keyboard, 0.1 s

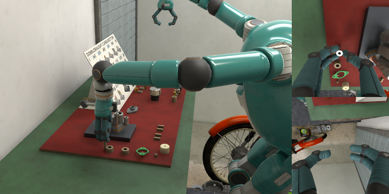R 112 312 1797, -1 100 0, -98 -1 18, 42, tips 0 -30 129, 12 29 130, -12 29 130. L -129 545 941, -1 100 1, 22 -1 98, 6, tips 0 12 145, 12 -12 147, -12 -10 146. Base. Camera 610, 1 39 92, 100 -2 0

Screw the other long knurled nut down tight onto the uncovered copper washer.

R> x1 L> r14 x6 thumb 0 2 1 middle 0 -1 1
